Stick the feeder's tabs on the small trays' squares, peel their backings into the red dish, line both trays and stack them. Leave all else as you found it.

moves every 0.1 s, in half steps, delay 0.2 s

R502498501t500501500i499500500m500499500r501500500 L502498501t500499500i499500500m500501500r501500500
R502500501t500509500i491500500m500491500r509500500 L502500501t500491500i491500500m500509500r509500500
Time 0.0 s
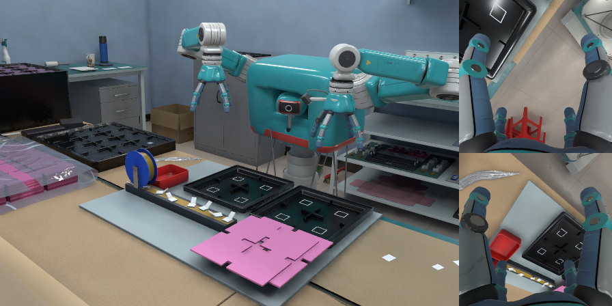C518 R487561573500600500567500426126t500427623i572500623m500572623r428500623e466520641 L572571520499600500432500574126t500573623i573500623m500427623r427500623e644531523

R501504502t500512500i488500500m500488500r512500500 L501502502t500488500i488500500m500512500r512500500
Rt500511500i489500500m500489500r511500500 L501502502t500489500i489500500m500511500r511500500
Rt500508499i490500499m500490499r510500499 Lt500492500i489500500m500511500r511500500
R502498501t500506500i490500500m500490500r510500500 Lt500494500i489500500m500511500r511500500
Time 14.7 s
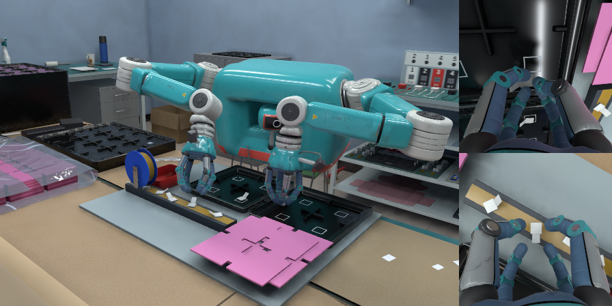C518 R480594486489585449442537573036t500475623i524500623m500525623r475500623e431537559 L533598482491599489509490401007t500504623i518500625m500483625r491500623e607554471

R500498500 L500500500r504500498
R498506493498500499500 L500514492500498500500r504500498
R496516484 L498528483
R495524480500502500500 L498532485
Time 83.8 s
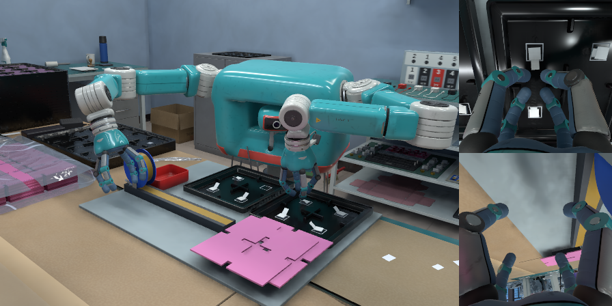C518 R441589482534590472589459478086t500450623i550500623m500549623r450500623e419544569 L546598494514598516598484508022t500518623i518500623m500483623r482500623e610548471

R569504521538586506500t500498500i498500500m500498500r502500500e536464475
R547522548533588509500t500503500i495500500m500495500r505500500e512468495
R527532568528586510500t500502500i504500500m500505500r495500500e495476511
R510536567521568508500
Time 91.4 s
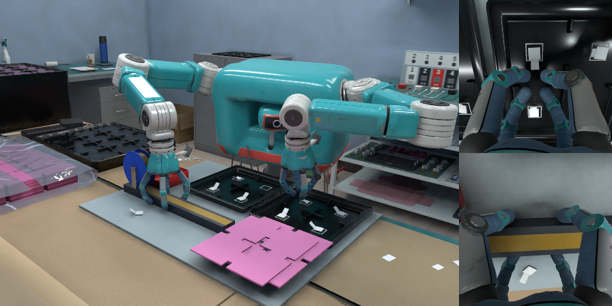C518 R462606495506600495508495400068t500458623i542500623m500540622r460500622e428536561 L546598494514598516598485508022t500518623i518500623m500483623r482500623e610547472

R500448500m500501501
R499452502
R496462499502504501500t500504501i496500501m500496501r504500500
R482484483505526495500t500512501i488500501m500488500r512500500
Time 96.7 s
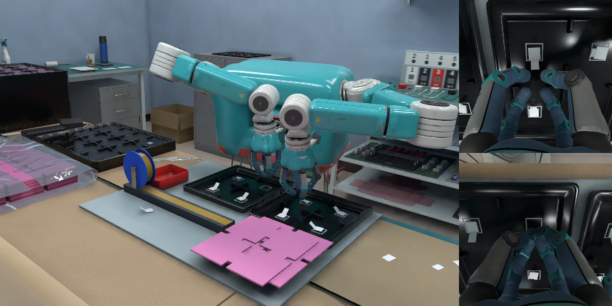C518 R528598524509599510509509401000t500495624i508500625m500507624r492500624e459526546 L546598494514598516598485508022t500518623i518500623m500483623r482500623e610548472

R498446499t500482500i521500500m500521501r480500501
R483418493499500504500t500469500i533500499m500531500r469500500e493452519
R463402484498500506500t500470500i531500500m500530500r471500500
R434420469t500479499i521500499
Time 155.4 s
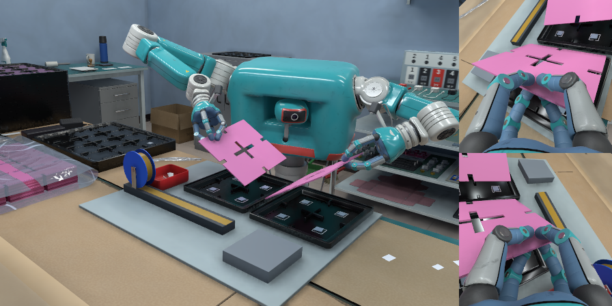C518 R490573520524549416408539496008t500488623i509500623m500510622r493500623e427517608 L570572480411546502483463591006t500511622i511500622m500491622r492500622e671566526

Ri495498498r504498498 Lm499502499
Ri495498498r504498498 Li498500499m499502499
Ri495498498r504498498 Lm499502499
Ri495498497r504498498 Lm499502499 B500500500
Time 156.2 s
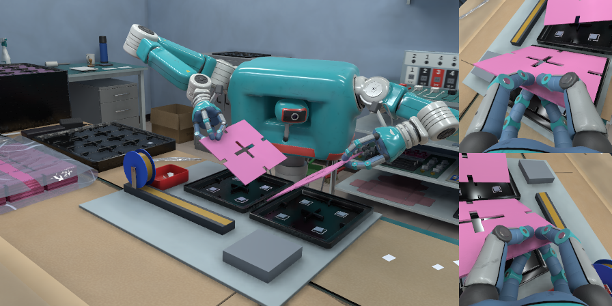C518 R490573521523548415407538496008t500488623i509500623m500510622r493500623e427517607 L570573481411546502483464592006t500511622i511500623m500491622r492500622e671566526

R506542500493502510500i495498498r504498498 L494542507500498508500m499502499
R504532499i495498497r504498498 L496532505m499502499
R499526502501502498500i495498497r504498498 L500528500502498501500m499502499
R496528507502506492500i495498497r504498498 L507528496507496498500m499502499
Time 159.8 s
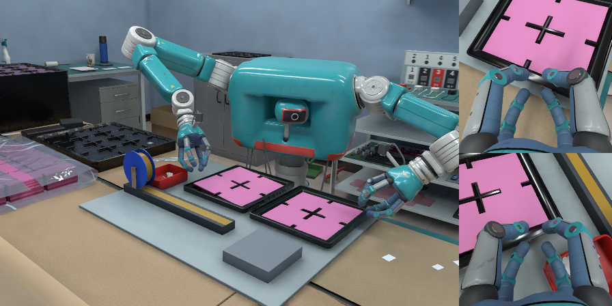C518 R479595530525568431411544511027t500480623i520500623m500520623r480500623e424519611 L581596471427567513475456586027t500520623i520500623m500480623r480500623e664568522

R532486490539548473500t500496500r496500500 L406496518492502469500i496500500m500504500r505500500
R543484487546562467500e564446441 L382496523492504462500t500496500i496500500m500504500r504500500
R547486486550572468500e571454439 L368494526491504458500t500494498i491500496m500509496r510500496
R547490486549578472500e571470437 L366492527489502458500t500498500i498500500m500502500r501500500
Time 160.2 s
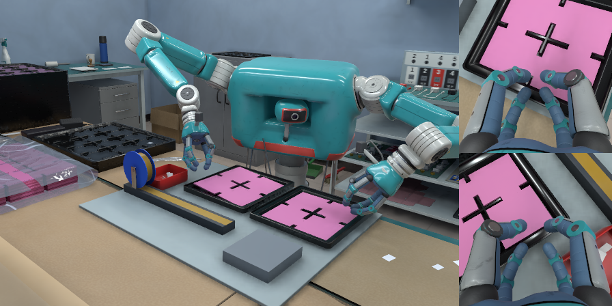C518 R483594529520576438422551537034t500476623i524500623m500524623r476500623e431512605 L569596473437577511470463588020t500517623i517500623m500483623r484500623e656566516

R549492487548582476500e569484438 L366492527489502458500t500495498i491500496m500509496r510500496
R549494489545582481500e566494441 L368492528489504458500t500489494i484500491m500516491r517500490
R549498489539580488500e570500443 L374496527491504458500t500499500i499500500m500501500r502500500
R547502488535578493500e571506445 L381496525492504461500t500504502i506500503m500494503r493500503
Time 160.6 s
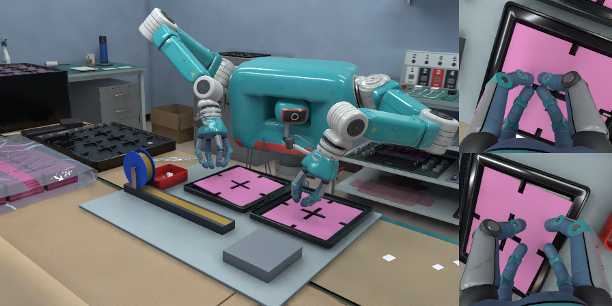C518 R493592526510592461470540587036t500475623i524500623m500524623r475500623e446504591 L541596478465593506462480590011t500513622i511500622m500489621r489500622e624559505

R545504488534580499500e575512446 L400496522494504469500t500505503i507500504
R545508488534584503500e581520446 L422496518494502476500m500496502
R542508491527574507500e574522456 L456496511495500486500r497500501
R531508494519556507500e559520468 L484496506497500495500
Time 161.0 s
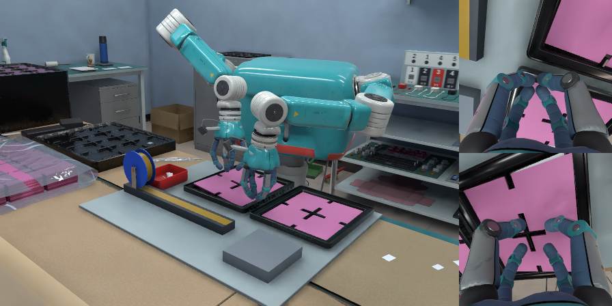C518 R503593524499599486530513595036t500475623i524500623m500524623r475500623e462506579 L516596483494600502462496592011t500513622i511500622m500488622r489500622e586550510

R516502496511532505500 L500498500
R507498498
hold
hold
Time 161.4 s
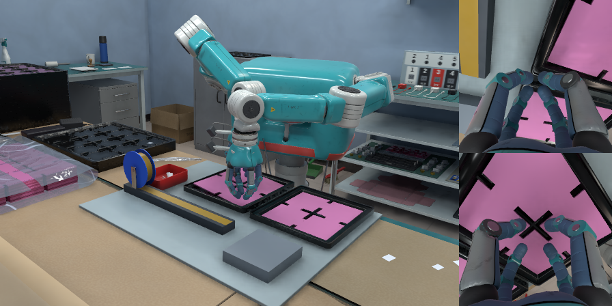C518 R510595522492600504566502575036t500475623i524500623m500524623r475500623e475509572 L510596484500600500462500592014t500514623i513500623m500487623r487500623e575548516

L501518502
R499502502 L501536502
R501522502 L501534502
R505542504 L501520502
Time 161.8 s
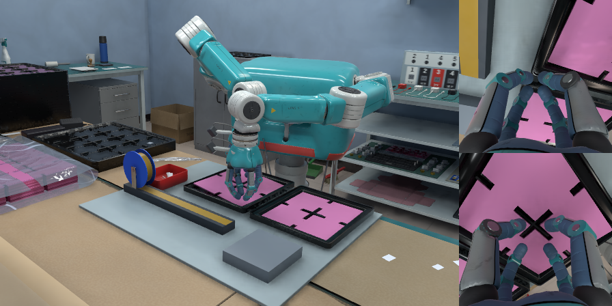C518 R510595522492600505567502575036t500475623i524500623m500524623r475500623e475510572 L510597484500600500462500592014t500514623i513500623m500487623r487500623e575549516

R505538504 L501508502
R504526501 L501504502
hold
R501502498500498500500 Lr498500501
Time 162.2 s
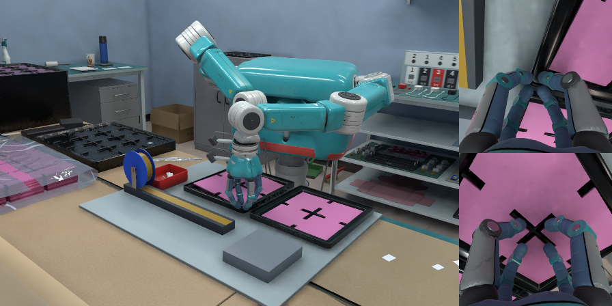C518 R510602523492600505567502575036t500475623i524500623m500524623r475500623e475514570 L510602485500600500462500592014t500514623i514500623m500487623r487500622e576552516

R496500499500496500500r499500501
R497500497500496500500 Lr497500502
R497500497500496500500r498500502
Rr497500502
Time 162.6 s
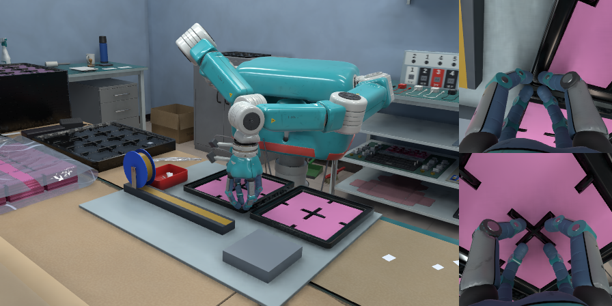C518 R511604522492600504565502576036t500475623i524500623m500524623r477500622e475515569 L510602485500600500462500592014t500514623i514500623m500487623r488500622e576552516

R498500499
R498498499r496500502 L499502502r496500502
R498490499r495500502e506492502 L499494502i500500499r496500503
R500480500r495500502 L499482502
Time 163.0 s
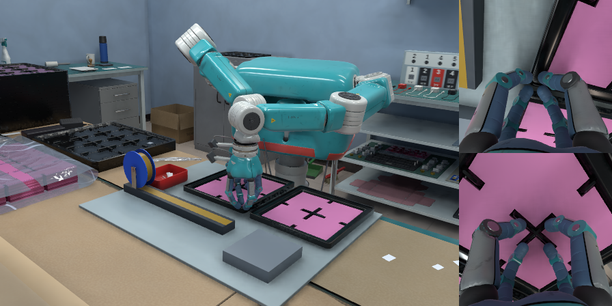C518 R510604522493600504564502577036t500475623i524500623m500524623r478500622e475515569 L510602485500600500462500592014t500514623i514500623m500487623r488500622e576552516

R502468501r498500501 L502470501r496500502
R499460502r501500499 L502464501r500500499
R499456502 L500462500i500500501r502500499
R501458502 L500464500r502500499
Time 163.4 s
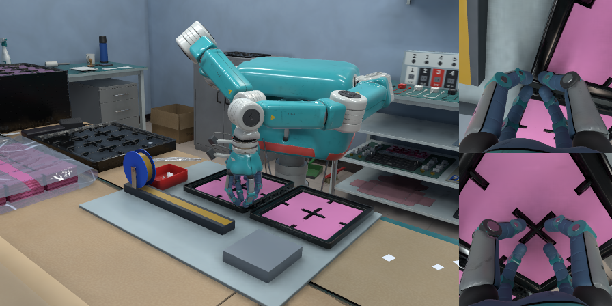C518 R510600521492600504564502577036t500475623i524500623m500524623r473500624e475513570 L510599485500600500462500592014t500514623i514500622m500487623r484500625e576550516

R501474502 L501478502
L501490502
hold
hold
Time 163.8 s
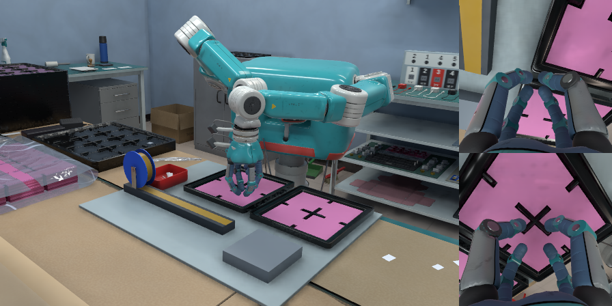C518 R510593522492600504564502577036t500475623i524500623m500524623r475500623e474510572 L510593485500600500462500592014t500514623i514500623m500487623r486500624e575547516

R515504504498514499500t500505500i496500500m500496500r504500500e516494500 L519502499500502500500t500504500i504500499m500496500r497500499
R531510507496532499500r505500500 L541510495500504500500
R553518511493550496500t500505500i495500500m500496500 L572518487500504500500i504500500r497500500e580516460
R565524512491566493500t500504500i496500500m500496500r505500500 L588522483500506500500e599514459
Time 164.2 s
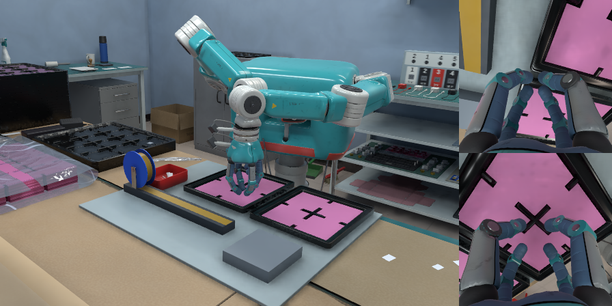C518 R511593522493600504567502574034t500476623i524500623m500524623r475500623e476509572 L512593484500600500462500593015t500514623i514500623m500486623r486500623e577548515

R565524514493566494500t500504498i496500498m500496498r504500498 L587522485502506501500e592518467
R555524511495554495500t500501500i498500500m500498500r503500500 L572522489502506501500
R531524507497532495500t500504498i495500498m500495498r505500498 L541524495
R509530505t500507497i490500496m500491496r510500496 L515528500
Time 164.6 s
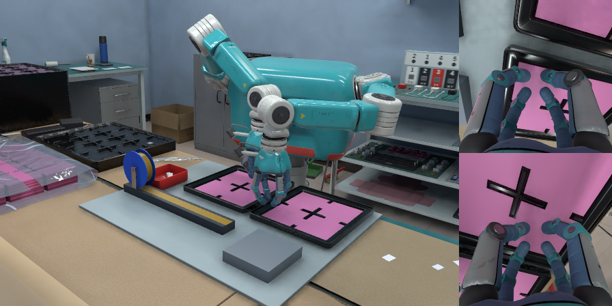C518 R524599524498600501592502539024t500482623i519500623m500519623r481500623e485508571 L529598481500600500466500594021t500518623i518500623m500483623r483500623e596551507

R499530502500502500500t500499501i500500501m500500501r499500501 L500528500
R499524502i503500502r497500502 L500524500
R499510502 L501514502
R499508502t500495502i505500502m500504502r495500502 L501510502r499500500
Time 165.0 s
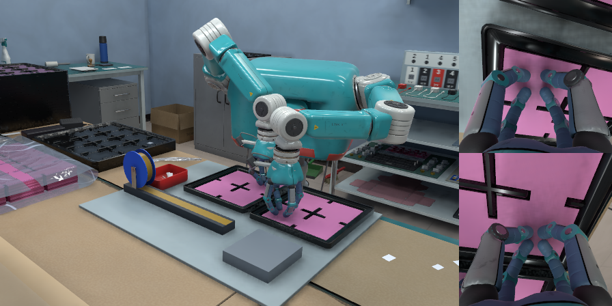C518 R528605525500600500597500525012t500487621i512500620m500513620r488500620e488511569 L534605480500600500468500595021t500518623i517500623m500483623r483500623e602555506

R499500502t500494503i506500503m500505503r494500503 L502502501
R494488507500504500500t500493503i507500503m500506503e485496502 L506490508m500499501
R462480531500532500500t500494503m500506503r494500503e466468520 L534482541500504500500r498500501
R432478558500562500500t500498501i502500501m500503501r498500501 L564476576500506500500r499500500
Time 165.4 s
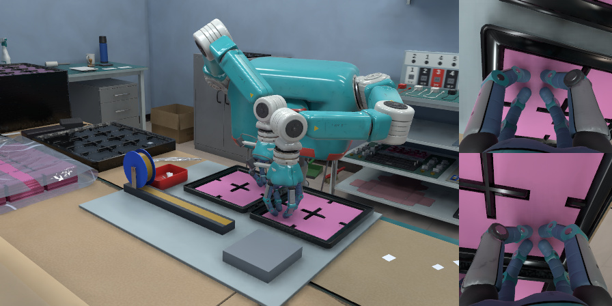C518 R528605525500600500597500524016t500485622i515500622m500515622r485500622e488511569 L534605480500600500468500595021t500517623i518500623m500483623r483500623e602555506

R420490573500578500500t500501499i499500499m500499499r501500499e447446541 L580490593500506500500
R420508571500578500500t500502499i498500499 L578506592500508500500
R446518545500552500500t500502499 L551518562
R481518517 L520520524
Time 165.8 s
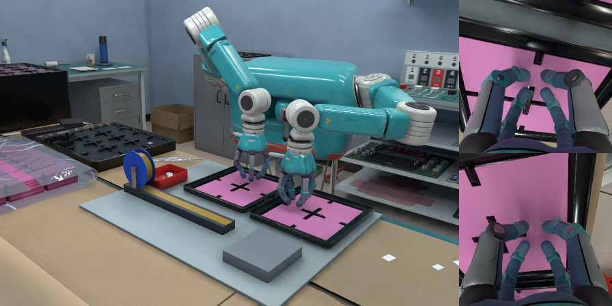C518 R516603535500600500599500485026t500480624i520500624m500519624r481500624e479502575 L546602494500600500471500596022t500518623i518500623m500482624r482500623e617555504

R497514503 L503514503
L500510500
R499502502 L500500500
R495492496502504501500 L505490497
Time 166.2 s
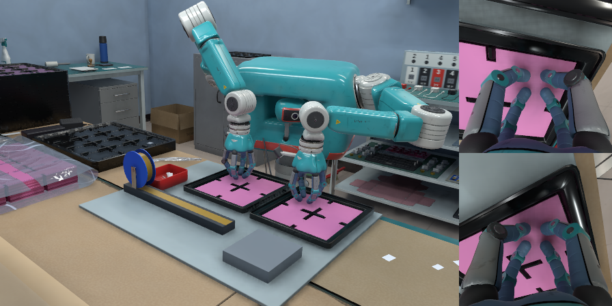C518 R509605540500600499593499463022t500482623i518500623m500518623r482500623e476499578 L552605501499600499473501596022t500518623i518500623m500482623r482500623e625557505

R468482464502530501500e471516498 L533482472501504498500
R440478425500562500500e448538492 L565478443500508500500
R422492406500578500500e445558483 L584492428502508501500
R422510406499578502500e456568478 L582508429500508500500
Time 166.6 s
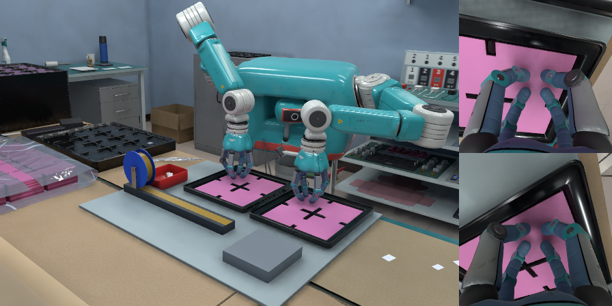C518 R506604537500600500589500454022t500482623i518500623m500518623r482500623e473500578 L555603499500600500475500597022t500518623i518500623m500482624r482500623e627556505

R450518441499552502500e475556479 L553518457
R483520481e486532490 L520520487
R498514499 L504512501
R501512502 Lm500499500
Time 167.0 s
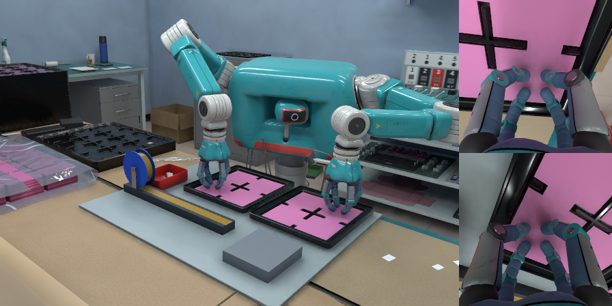C518 R491605519500600501554501416022t500482623i518500623m500517623r482500623e463513574 L571605485500600500480500598022t500518623i518500623m500483623r482500623e640555507

R501502502 L500502500
R504492499500502500500m500501501 L497490497
R534484474500530500500 L468482464501502498500
R571478445498562501500 L435478428500506500500
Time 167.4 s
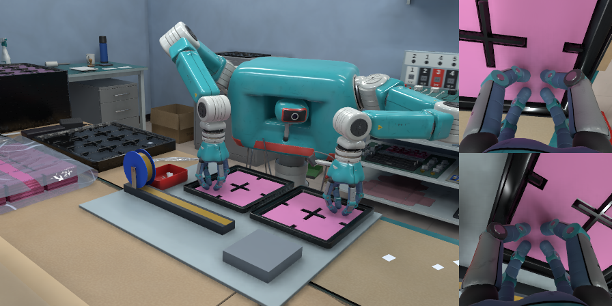C518 R491605519500600500553500415021t500483623i518500623m500517623r483500623e463514574 L571605485499600500480500598021t500518623i518500623m500483623r482500623e640555507

R585492432499576502500 L421492412500508500500
R580508435500574500500m500499500e582556460 L425508413500508500500
R555516457498552499500e550556470 L446516441
R523518484e517536484 L477520477498502499500
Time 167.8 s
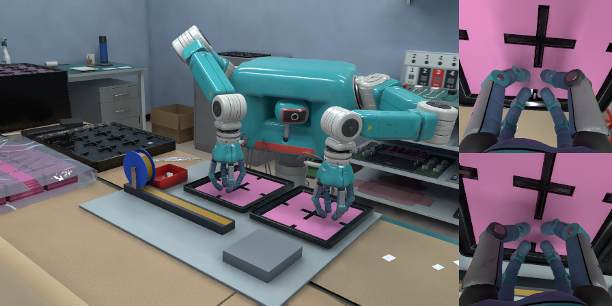C518 R503603509499600500517500401023t500482623i518500623m500518624r482500623e475518568 L560602472500600501483499599022t500518623i518500623m500482623r482500623e624555504

R506514500498504499500m500501500e497518495 L497514497
hold
R500506500m500502500 L500506500
R500494500 L502494501m500499501r501500501
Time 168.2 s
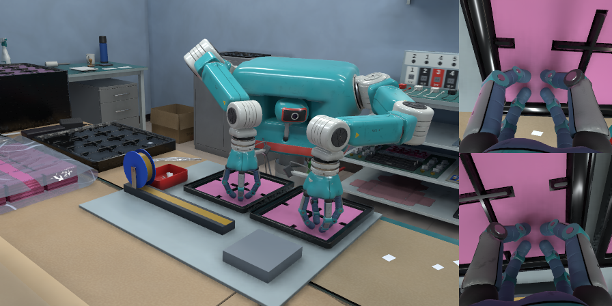C518 R510605503500600499493499400020t500483623i517500623m500516623r482500623e481526564 L553605464500600500486500599021t500518623i517500623m500483623r482500623e613555504

R502492501m500502501e487504503 L502492501
R501492502i501500501e477518500 L499492502e502492501
Rm500500501e472528496
Rm500499500e470536496
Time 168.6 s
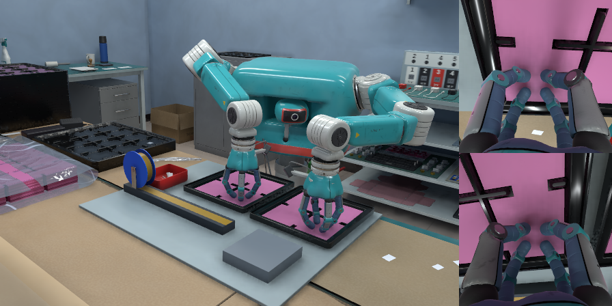C518 R510605503500600500493500400022t500482623i517500623m500518623r482500623e480527564 L553604464500600500486500599022t500518623i518500623m500482623r482500623e613555504

Re476542497
Re478542498 L502498501
Re476554497
Re482554497
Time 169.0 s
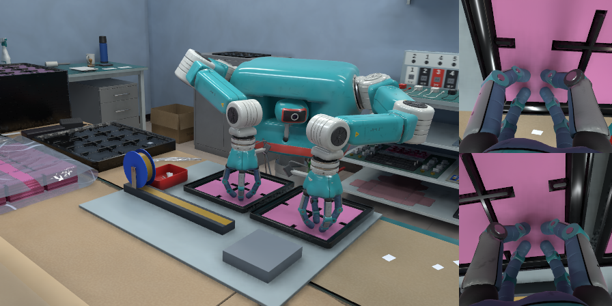C518 R510604503500600500494500400022t500482623i518500624m500518624r482500623e475533564 L553604464500600500486500599023t500518623i518500623m500482624r483500624e613554504

R500498500e490550497
Re494550498
Re498550499
Re502550501
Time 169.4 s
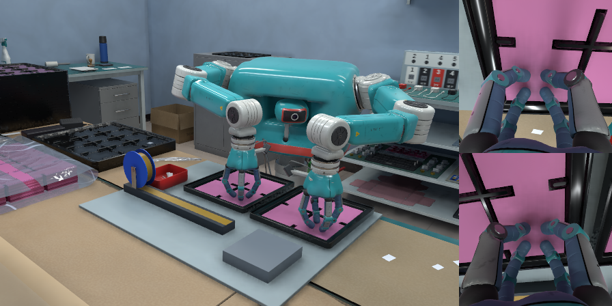C518 R510604503500600500494500400022t500482623i518500624m500518623r482500623e471544564 L553604464500600500486500599023t500518623i518500623m500482624r483500624e613554504

R511494499498514499500t500492500i508500500m500508500r492500500e508538500 L513492504501502502500t500508500i508500500m500492500r491500500
R524490496497538497500t500488500i512500500m500512500r488500500 L536484506506504508500t500512500i512500500m500489500r488500500
R541484493495560495500 L560474506509504511500
R555480488494578492500 L577466507513506514500
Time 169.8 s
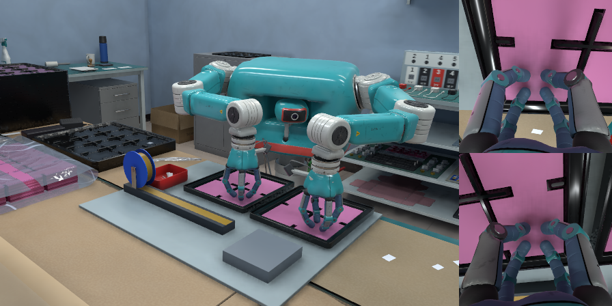C518 R510604503500600500490500401024t500481623i519500624m500519623r481500623e471554564 L554603464500600501486499599025t500519623i519500623m500481624r482500624e615554504

R560480487497588489500r497500500 L575468508512506516500
R560480487497592487500 L558474508509506513500
R557480489498592485500 L534484505507504506500
R557478489500590484500e535490495 L513492504
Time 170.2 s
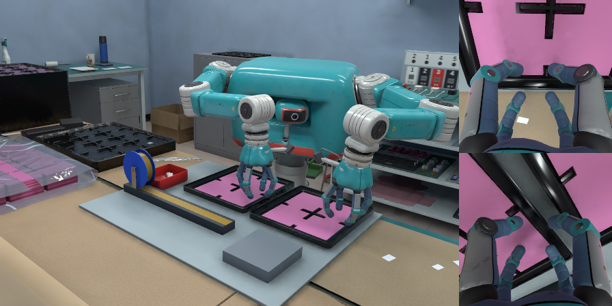C518 R521601500505600496439500421045t500470623i530500624m500529623r471500623e478554562 L568598466489599509491490599045t500530623i529500623m500471624r471500624e631553505

R551480489502578486500
R539486492501560490500
R524492496500538494500
R511494499499516496500
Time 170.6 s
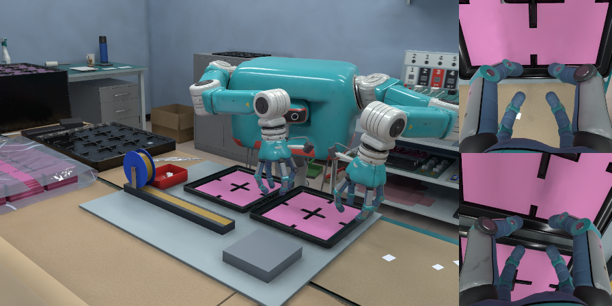C518 R534597497511599491404509474046t500470623i530500624m500530623r470500623e485552561 L573596466487598512493487599045t500530623i530500623m500471624r471500624e635553506

L500496500
R499496502500500500500
hold
L499510502
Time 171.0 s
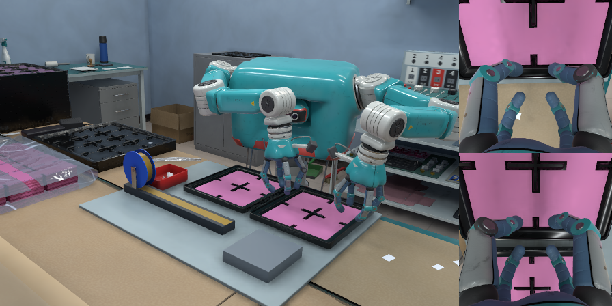C518 R537596497513598488401512491046t500470623i530500624m500530623r470500623e487552561 L573596466487598512493487599045t500530623i530500623m500471624r471500624e635553506

L498534501498498501500
L498544499
L502538501500498500500
L502520501500498500500t500495500i495500500m500506499r506500499
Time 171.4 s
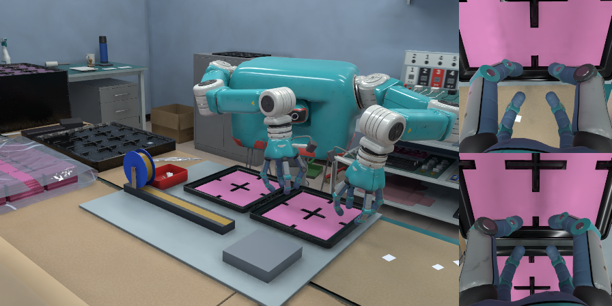C518 R537596497513599489401512491046t500470623i530500624m500530623r470500623e487552561 L572599466487598511492488599045t500530623i530500623m500471624r471500624e635554506

L504508499
L505500497t500495500i495500500m500506500r506500500
L508496494t500495500i495500500m500505500r505500500
L510496492t500495500i499500500m500505500r505500500
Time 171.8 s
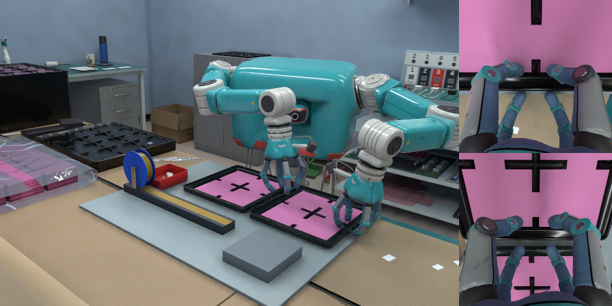C518 R537596497513599489401512491046t500470623i530500624m500530623r470500623e487552561 L572605466486598511491488599039t500526623i527500623m500474623r474500623e635557506

L510496492t500495500i501500500m500505500r506500500
R499512502 L510498494t500495500m500505500r505500500
R497536503 L507498496t500501500m500505500r505500500
R497546503 Lt500501500m500505500r500500499
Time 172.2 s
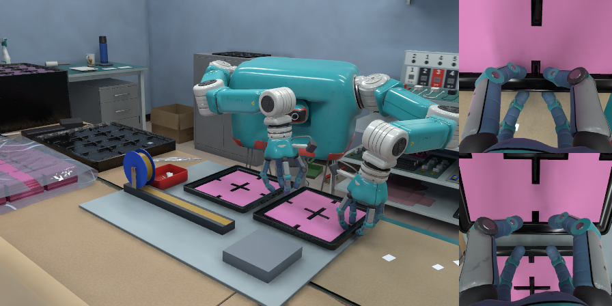C518 R537596497513599489401512491046t500470623i530500624m500530623r470500623e487552561 L574605464486598511491488599028t500522623i524500623m500480623r480500623e636557506

R497538503 L502498501m500506500
R499522502 Lt500497499i498500499m500502499r503500499
R501508502i500500499 Lt500492497i491500497m500507496r510500497
Lt500488495i485500494m500513492r516500493
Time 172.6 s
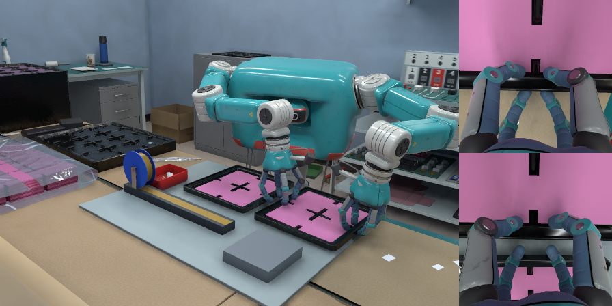C518 R536604497513599489401512491046t500470623i530500624m500530623r470500623e486557562 L575605463486598511491488599025t500523624i526500623m500484624r482500623e636557506

Rt500504500i495500500m500495500r504500500 Lt500486494i484500493m500516491r517500492
Rt500505500m500494500 Li486500494
Rt500505500r505500500 Lt500488495
Rt500500499i494500500m500494500r505500500
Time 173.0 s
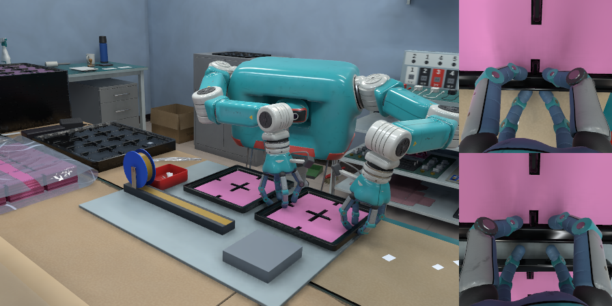C518 R536606497513599489401512491045t500471623i529500623m500529623r471500623e486558562 L575605463486598511491488599022t500521623i522500622m500485623r484500623e636557506

Rt500499500i494500500m500494500
Ri497500500m500494500r505500500
Ri500500499m500494499r505500500
Rm500494500r505500500
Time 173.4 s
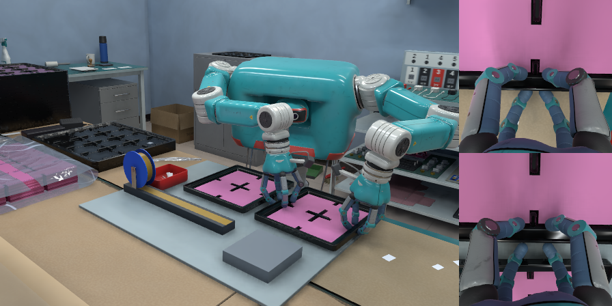C518 R536606497513598488401512491036t500473623i525500624m500522624r477500623e486558562 L575605463486598511491488599022t500520623i522500622m500485623r484500623e636557506

Rm500494500r505500500
Rm500495500r505500500
Rm500494500r505500500
Rm500499499r505500500
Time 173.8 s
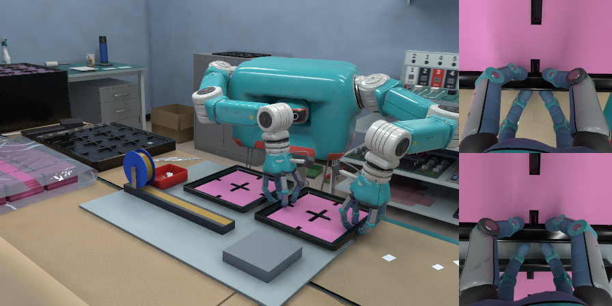C518 R536606497513598489401512491030t500472624i525500623m500516624r482500623e486558562 L575605463486598511491488599022t500520623i522500622m500485623r484500623e636557506

Rr505500500
Rr505500500 Lr517501491
Rt500504499i497500499m500495498r503500498
Rt500508497i490500497m500488495r509500495
Rt500512496i485500494m500483492r514500491
